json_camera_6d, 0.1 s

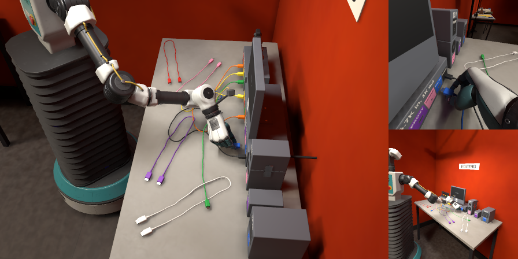R 153 57 1381, 56 58 59, -5 74 -68, 6, tips 16 32 125, 15 61 126, 7 45 63, -10 43 56, -22 42 51. Base. Camera 1089, 0 -68 -73
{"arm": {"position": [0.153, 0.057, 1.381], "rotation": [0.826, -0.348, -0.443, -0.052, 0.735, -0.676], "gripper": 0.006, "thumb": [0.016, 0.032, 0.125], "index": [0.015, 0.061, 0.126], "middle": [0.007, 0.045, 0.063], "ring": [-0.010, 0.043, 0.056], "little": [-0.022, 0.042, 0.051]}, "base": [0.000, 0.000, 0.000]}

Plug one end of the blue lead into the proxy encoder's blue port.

{"arm": {"position": [0.161, 0.057, 1.382], "rotation": [0.826, -0.352, -0.441, -0.050, 0.733, -0.678], "gripper": 0.000, "thumb": [0.016, 0.042, 0.122], "index": [0.017, 0.051, 0.123], "middle": [0.007, 0.045, 0.062], "ring": [-0.010, 0.043, 0.056], "little": [-0.021, 0.041, 0.052]}, "base": [0.000, 0.000, 0.000]}
